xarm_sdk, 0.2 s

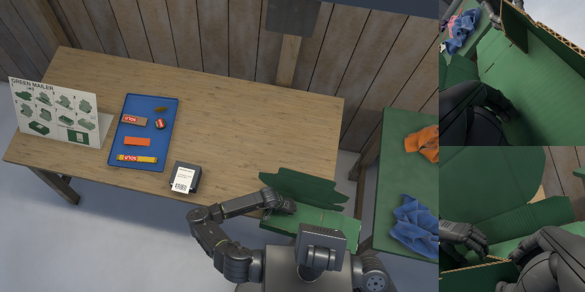R 298 -95 851, 28 88 -38, 95 -31 -1, 14, tips 13 25 104, 17 52 104, 3 51 104, -11 49 103, -23 50 92. L 419 30 818, 14 9 -99, 8 99 10, 40, tips 12 -13 105, 18 -66 105, 4 -66 105, -11 -66 102, -23 -67 92. Base. Camera -121 225 2594, 43 6 -90, 8 -100 -2
right.set_servo_cartesian([298.4, -95.1, 850.6, -179.0, -67.6, 71.0])
right.set_gripper_position(145)
right.move_thumb(13.1, 25.2, 103.6)
right.move_index(17.4, 52.1, 104.5)
right.move_middle(3.4, 51.1, 104.1)
right.move_ring(-10.6, 49.4, 103.1)
right.move_little(-23.4, 50.1, 91.9)
left.set_servo_cartesian([419.4, 29.8, 818.4, 174.3, 7.3, 174.8])
left.set_gripper_position(418)
left.move_thumb(12.4, -13.5, 104.6)
left.move_index(17.6, -65.7, 105.2)
left.move_middle(3.6, -65.6, 104.9)
left.move_ring(-10.7, -66.3, 101.8)
left.move_little(-22.7, -67.1, 91.6)
base.move(0.0, 0.0, 0.0)

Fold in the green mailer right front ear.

right.set_servo_cartesian([301.5, -113.2, 850.9, -180.2, -67.8, 68.8])
right.set_gripper_position(281)
right.move_thumb(12.6, 16.6, 103.6)
right.move_index(17.4, 61.6, 104.4)
right.move_middle(3.4, 61.2, 104.1)
right.move_ring(-10.6, 60.0, 102.6)
right.move_little(-23.4, 59.1, 91.9)
left.set_servo_cartesian([420.8, 29.9, 809.9, 173.2, 7.5, 174.9])
left.set_gripper_position(502)
left.move_thumb(13.1, -14.3, 104.6)
left.move_index(17.8, -82.1, 105.2)
left.move_middle(3.5, -66.1, 105.3)
left.move_ring(-10.7, -67.0, 101.7)
left.move_little(-22.7, -67.3, 91.6)
base.move(0.1, -0.1, 0.0)
